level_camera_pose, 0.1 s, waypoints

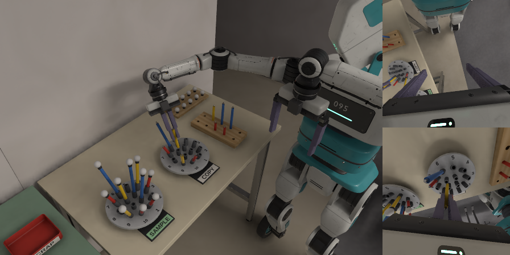R -70 839 925, 32 87 -36, 90 -17 40, 11. L 305 632 681, 0 100 0, 66 0 -75, 128. Base. Camera 988, 0 65 76, 100 0 0
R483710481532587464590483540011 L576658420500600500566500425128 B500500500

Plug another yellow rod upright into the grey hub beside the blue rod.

R482712481531588464591484539000
